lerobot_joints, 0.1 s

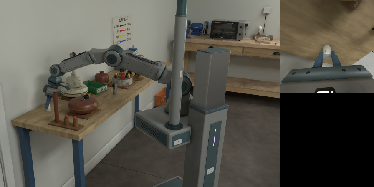R joints -51 64 -10 50 19 49 -26, 571 571 38, 15 30 -94, -90 44 0, 27. Torso joints 472. Base. Camera -1016 1000 667, 78 -53 -33, -56 -83 2
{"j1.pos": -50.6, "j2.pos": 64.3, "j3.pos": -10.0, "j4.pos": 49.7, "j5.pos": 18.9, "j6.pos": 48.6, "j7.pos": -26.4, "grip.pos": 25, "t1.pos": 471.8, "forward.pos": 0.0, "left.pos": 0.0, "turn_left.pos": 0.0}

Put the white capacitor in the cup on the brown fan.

{"j1.pos": -50.7, "j2.pos": 62.7, "j3.pos": -10.1, "j4.pos": 49.9, "j5.pos": 18.6, "j6.pos": 49.9, "j7.pos": -26.1, "grip.pos": 1, "t1.pos": 471.9, "forward.pos": 0.0, "left.pos": 0.0, "turn_left.pos": 0.0}
